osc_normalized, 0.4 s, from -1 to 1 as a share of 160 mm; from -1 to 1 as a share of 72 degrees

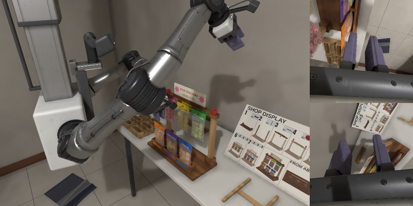R 611 -330 660, 71 0 -71, -49 -72 -49, 38. L 417 -77 283, 11 5 -99, -95 -28 -12, 18. Camera 120 -941 801, 27 86 -44, 94 -32 -4

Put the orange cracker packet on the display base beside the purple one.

[0.000, 0.000, 0.000, 0.000, 0.000, 0.000, 0.20, 0.501, -0.121, 0.251, 0.013, -0.057, 0.001, 0.63]
